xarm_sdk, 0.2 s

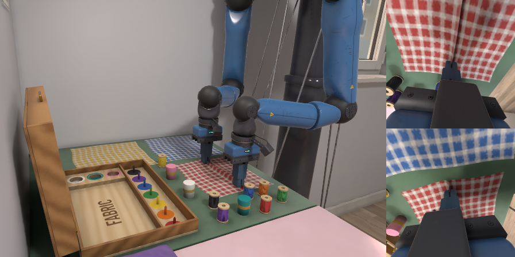R 311 -14 16, 0 0 -100, -100 0 0, 2. L 306 171 16, 0 0 -100, -100 0 0, 2. Base. Camera 814 795 410, -46 -84 -29, -88 47 5
right.set_servo_cartesian([310.6, -14.4, 15.8, -179.8, 0.2, -90.1])
right.set_gripper_position(17)
left.set_servo_cartesian([305.9, 171.1, 15.5, -179.9, 0.0, -90.2])
left.set_gripper_position(18)
base.move(0.0, 0.0, 0.0)

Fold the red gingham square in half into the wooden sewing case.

right.set_servo_cartesian([310.7, -14.4, 33.6, -179.9, 0.2, -90.1])
right.set_gripper_position(0)
left.set_servo_cartesian([306.9, 170.9, 33.3, -179.9, 0.1, -90.2])
left.set_gripper_position(37)
